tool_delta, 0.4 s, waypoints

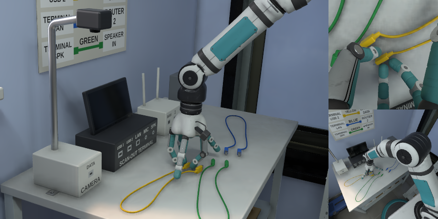R 91 506 1114, 0 100 0, -83 0 55, 20, tips 0 -18 147, 111 -35 131, 10 15 147, -10 15 147, -113 -36 129. Camera 1376, 2 30 95, 100 -5 0

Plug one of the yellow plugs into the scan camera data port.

R500500507500500500501t500501500i503499497m501500499r500500500l501500500
